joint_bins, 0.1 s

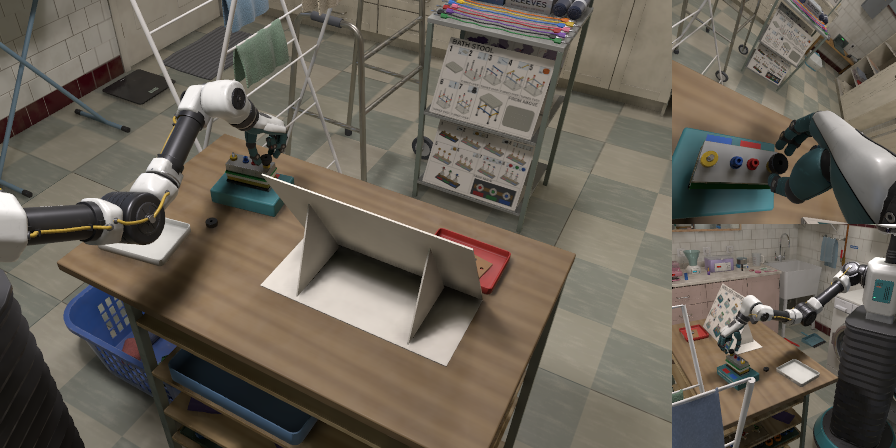R joints 49 25 62 2 -78 24, 617 -505 132, -1 0 -100, 79 -62 -1, 32, tips 15 23 124, 24 70 125, 6 70 125, -10 41 61, -22 40 56. Torso joints 360. Base. Camera -612 -786 993, 76 7 -65, 9 -100 -1

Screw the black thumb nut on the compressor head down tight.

131 136 122 159 130 85 85 128 128 128 128 128 128 128 128 128 128 128 128 128 128 128 128 128 128 128
